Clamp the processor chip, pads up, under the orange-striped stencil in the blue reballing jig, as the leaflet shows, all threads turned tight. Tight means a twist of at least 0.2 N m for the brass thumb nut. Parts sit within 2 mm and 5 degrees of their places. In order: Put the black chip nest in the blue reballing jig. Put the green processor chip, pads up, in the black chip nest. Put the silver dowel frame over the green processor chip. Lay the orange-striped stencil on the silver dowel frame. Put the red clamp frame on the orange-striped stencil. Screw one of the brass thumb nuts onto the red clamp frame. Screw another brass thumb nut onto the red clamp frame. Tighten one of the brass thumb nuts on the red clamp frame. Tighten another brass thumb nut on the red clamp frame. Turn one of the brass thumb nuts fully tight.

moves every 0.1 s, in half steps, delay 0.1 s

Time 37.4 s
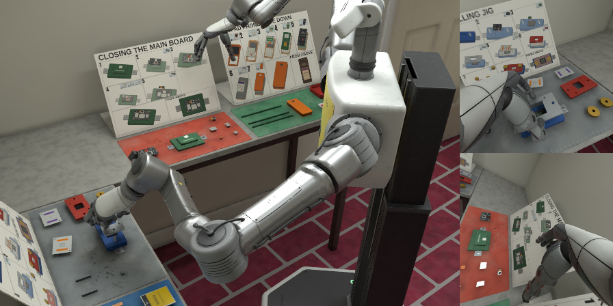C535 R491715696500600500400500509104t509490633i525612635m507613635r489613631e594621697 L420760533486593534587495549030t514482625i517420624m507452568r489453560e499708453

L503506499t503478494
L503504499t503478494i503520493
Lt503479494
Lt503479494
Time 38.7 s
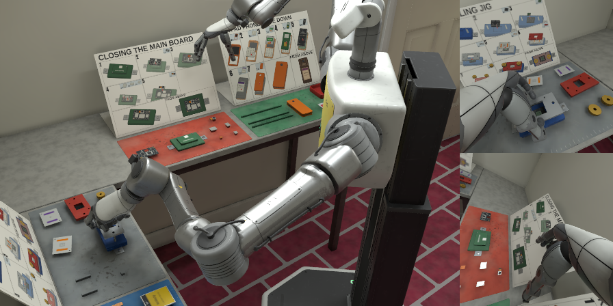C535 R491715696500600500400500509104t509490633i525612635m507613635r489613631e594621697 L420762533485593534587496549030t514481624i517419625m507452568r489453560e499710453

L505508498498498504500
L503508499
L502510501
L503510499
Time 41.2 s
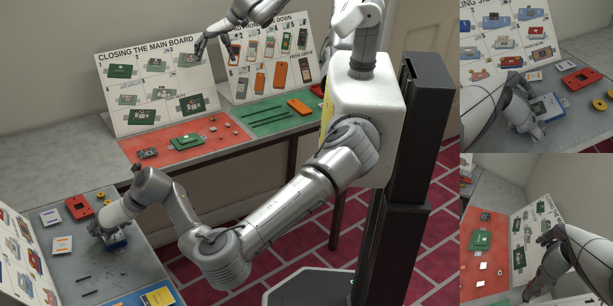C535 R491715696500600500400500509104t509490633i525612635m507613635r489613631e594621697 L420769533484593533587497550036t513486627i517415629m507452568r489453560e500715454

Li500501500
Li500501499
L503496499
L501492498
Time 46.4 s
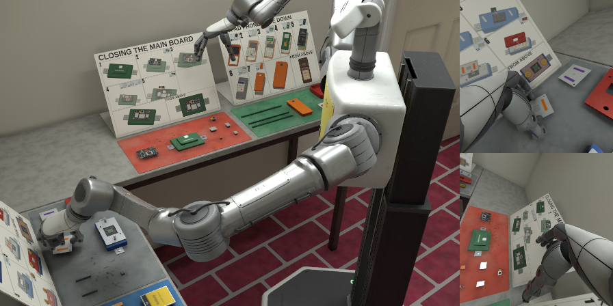C535 R491715696500600500400500509104t509490633i525612635m507613635r489613631e594621697 L389772522497598518598499521024t515478622i517423624m507453573r489456565e489708468

L503476499e496484500
L503472499e496480498
L503470499
L501472498
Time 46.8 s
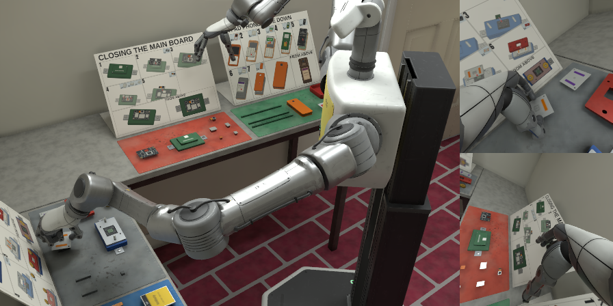C535 R491715696500600500400500509104t509490633i525612635m507613635r489613631e594621697 L389768522497598518598499521024t515478622i517423624m507453573r489456565e489705467

L501482498
L503492499
hold
hold
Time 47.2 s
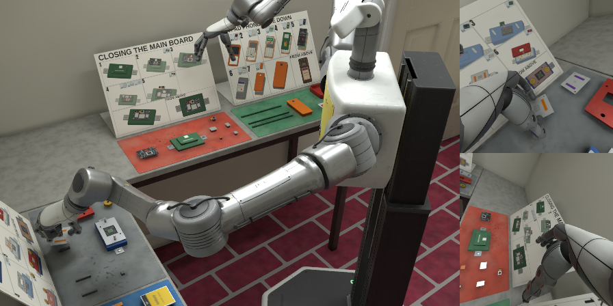C535 R491715696500600500400500509104t509490633i525612635m507613635r489613631e594621697 L389764522497598518598499521024t515478622i517423624m507453573r489456565e489703466

hold
L503482499
L506466501
L529456509499492502500
L560456519499484502500
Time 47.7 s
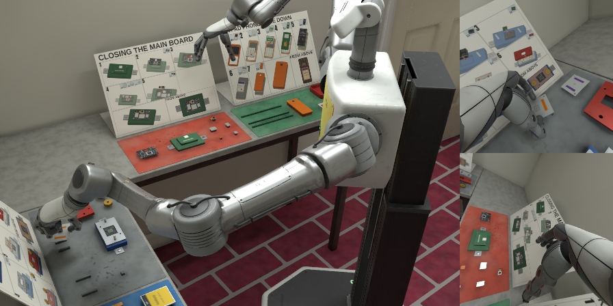C535 R491715696500600500400500509104t509490633i525612635m507613635r489613631e594621697 L391759523496598518597500523024t515478622i517423624m507453573r489456565e489700464

L584464528500478500500e512486475
L595474533500474500500
L600488535498472499500t500496500
L597504534498474499500t500495500i500504499
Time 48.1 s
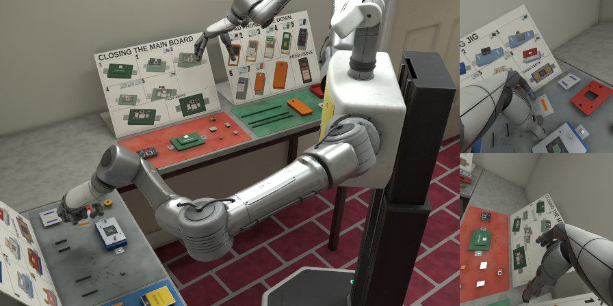C535 R491715696500600500400500509104t509490633i525612635m507613635r489613631e594621697 L409753529491598516592502540023t515478622i517423624m507453573r489456565e492700459

L576532526498480499500i501505498m500499499r500499499
L548554515501488498500t500494499i501506498m500499498e501534512
L523556506501494498500r500499498
L508540502t500496499i500504499r500500499
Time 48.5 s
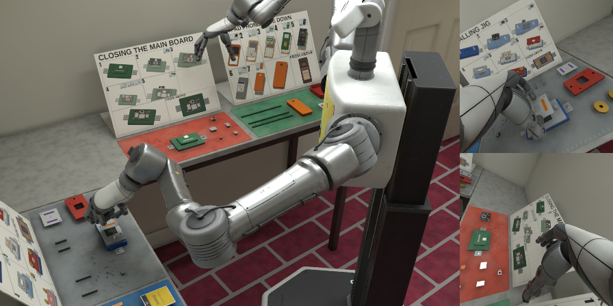C535 R491715696500600500400500509104t509490633i525612635m507613635r489613631e594621697 L420761533490598515587502549024t515477623i517423624m507452572r489455564e493704460

L503526499m500500501r500500501
L503514499
L503506499m500501502r500501502
L503504499
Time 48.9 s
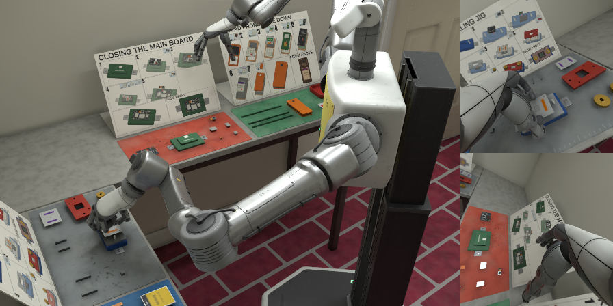C535 R491715696500600500400500509104t509490633i525612635m507613635r489613631e594621697 L420766533490598515587501549024t515477623i517423624m507452572r489455564e493708461

hold
L501500498
hold
hold
hold
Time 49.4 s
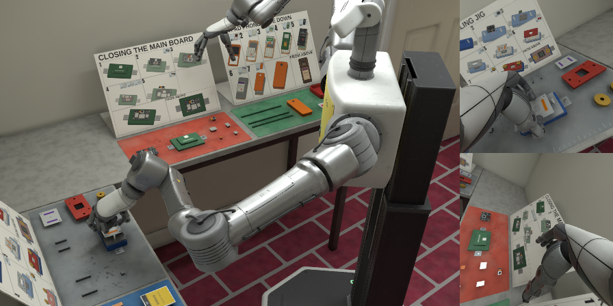C535 R491715696500600500400500509104t509490633i525612635m507613635r489613631e594621698 L420766533490598515587501549023t515477623i517423624m507453573r489456565e493708461

L503500499498500499500
L501504498499500497500
L501506498499500497500
L501506498499500497500
L501506498
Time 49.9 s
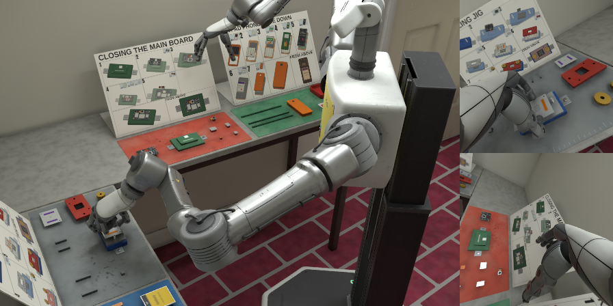C535 R491715696500600500400500509104t509490633i525612635m507613635r489613631e594621698 L420768533492599514587500549023t515477623i517423624m507453573r489456565e493709462

L501506498
hold
L501502498
hold
